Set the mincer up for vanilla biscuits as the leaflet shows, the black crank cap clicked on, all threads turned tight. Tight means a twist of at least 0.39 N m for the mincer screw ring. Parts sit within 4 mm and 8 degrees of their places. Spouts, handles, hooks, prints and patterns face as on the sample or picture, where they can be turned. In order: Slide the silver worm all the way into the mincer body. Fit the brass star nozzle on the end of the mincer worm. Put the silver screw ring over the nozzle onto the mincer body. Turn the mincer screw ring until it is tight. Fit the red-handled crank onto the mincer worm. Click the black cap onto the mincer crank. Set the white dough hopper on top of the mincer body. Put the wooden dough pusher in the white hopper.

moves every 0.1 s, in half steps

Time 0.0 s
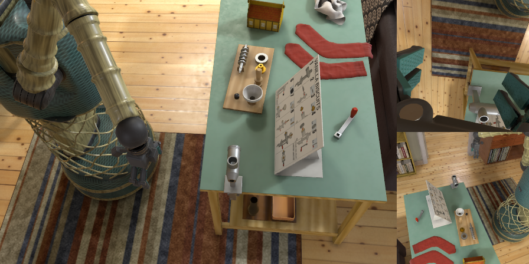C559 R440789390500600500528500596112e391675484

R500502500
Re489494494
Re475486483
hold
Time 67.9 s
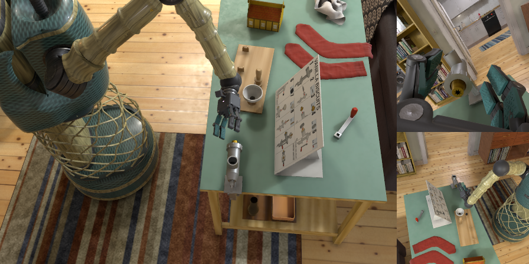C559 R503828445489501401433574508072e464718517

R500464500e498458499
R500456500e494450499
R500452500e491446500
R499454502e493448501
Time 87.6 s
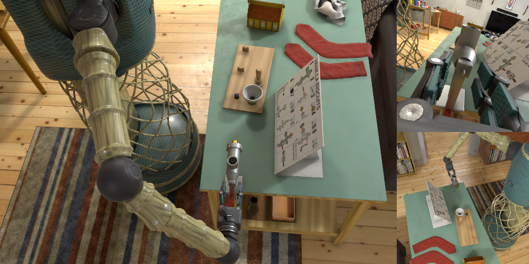C559 R506837390511513599599502489042e433731355

R498414483500502500500
R499400497498504504500
R501408525495508509500e367496487
R504422549493512514500
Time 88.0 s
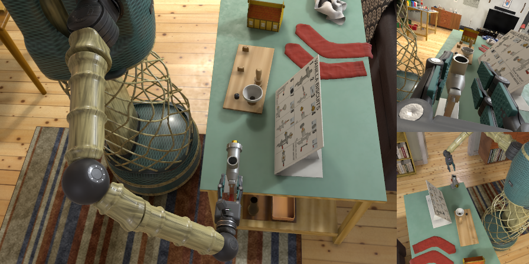C559 R506816389514515598599505485042e411727352

R504450540494510511500
hold
R504502502502502501500
hold
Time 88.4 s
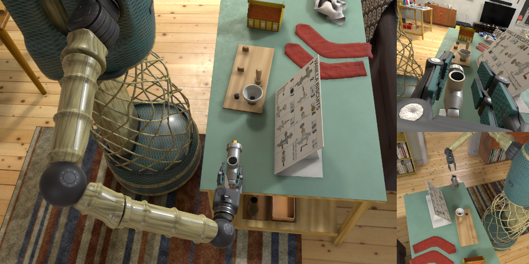C559 R507809394518519597598509480042e400729352

R499502502
hold
hold
hold
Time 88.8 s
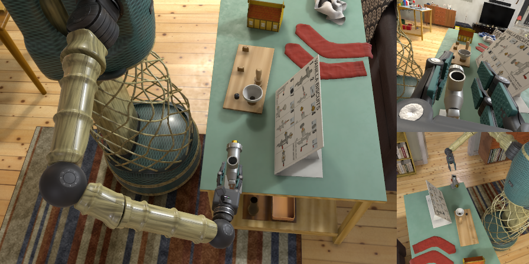C559 R506809394518518597598509480042e399729352

hold
Re498496499
R499500502
hold
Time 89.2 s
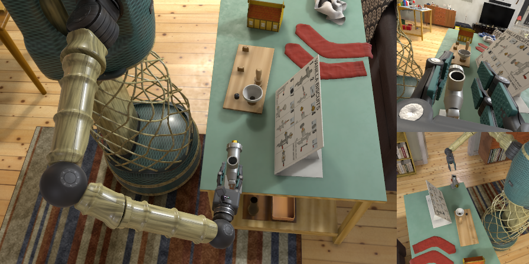C559 R506809394518518597598509480042e400728352

Re493504501
Re493504501
Re496502500
Re496500500
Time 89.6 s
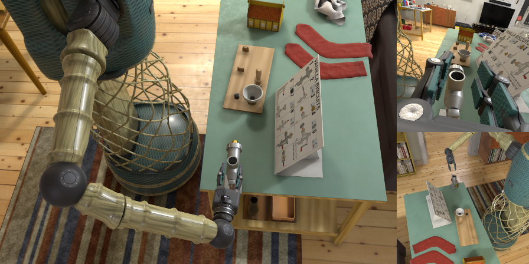C559 R506809394518518597598509480042e400729352

Re496500500
Re496502500
Re493502501
Re493502501
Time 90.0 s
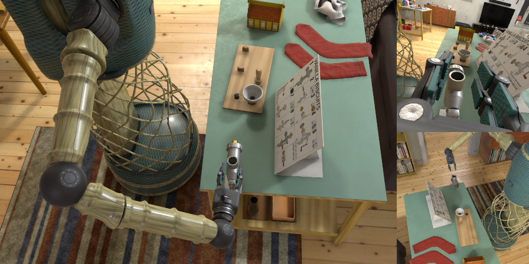C559 R506809394518518597598509480042e400729352

R500500500e495500502
Re496500500
Re496500500
Re496500500
Re495500502
R500502500500500500495e494502499
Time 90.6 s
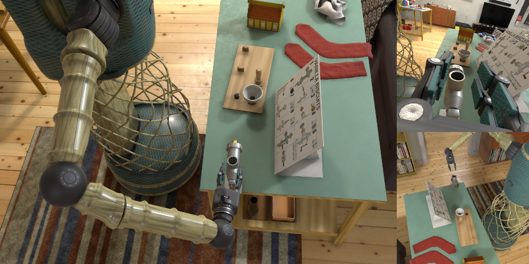C559 R506809394518518597598509480042e400729352

R504498527496506507500
R508494563489518517500
R508492590484526526500
R508498606482530531500
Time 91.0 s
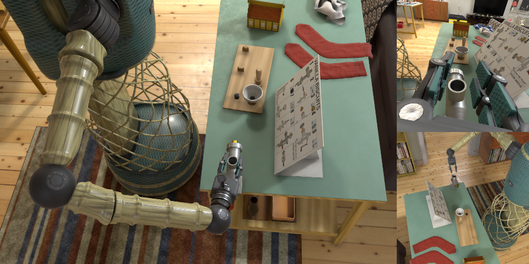C559 R507808405526527593593518469037e389732353

R513508619480534535500
R514514625480536535500
R513516626480536535500
R512516625477536535500
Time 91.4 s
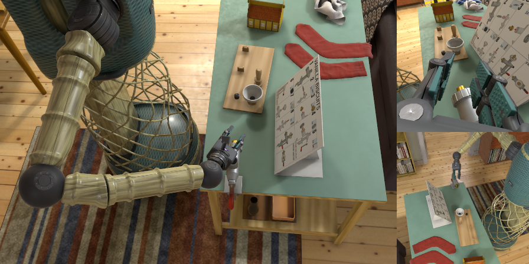C559 R510811431538548579575534444037e385733353

R513514624478536534500
R511514618481534533500
R510512616483534532500e625448493
R509512617483534532500e865162579
